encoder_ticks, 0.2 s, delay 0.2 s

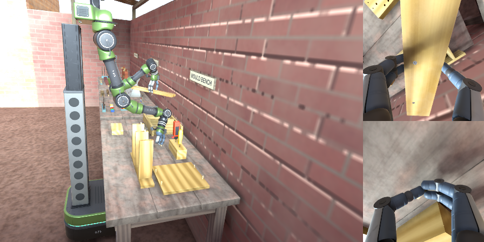R joints -6 9 67 -28 -105 -44, 453 -231 23, -1 -1 -100, 64 77 -1, 0, tips 0 -7 129, 12 5 129, -12 8 131. L joints -15 10 123 -37 -108 -140, 490 180 349, -3 2 -100, 70 72 -1, 68, tips 0 43 145, 12 -43 146, -12 -43 146. Torso joints 749. Base. Camera 19 -1745 745, 35 88 -31, 94 -34 8
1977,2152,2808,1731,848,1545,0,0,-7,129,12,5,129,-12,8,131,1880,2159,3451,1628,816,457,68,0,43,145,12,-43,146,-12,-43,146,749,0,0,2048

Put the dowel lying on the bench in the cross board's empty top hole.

1977,2144,2833,1734,836,1541,0,0,-5,128,12,4,129,-12,3,129,1879,2160,3452,1627,814,456,53,0,7,137,12,-11,139,-12,-11,139,749,0,0,2048
